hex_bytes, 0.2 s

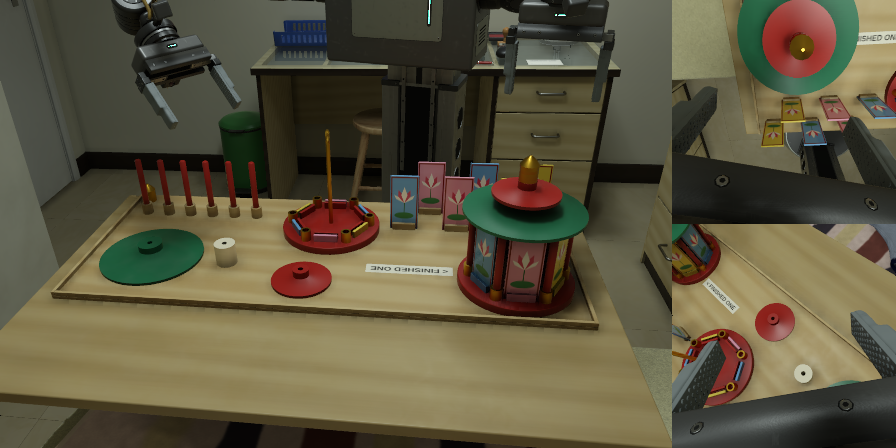R -219 302 914, 53 68 -51, -70 0 -72, 110. L 304 270 858, 0 100 0, -91 0 40, 110. Base. Camera 595, -2 49 87, 100 4 0

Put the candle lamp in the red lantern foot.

73D7FD8AB8008008005D1800800800800800800000800800800
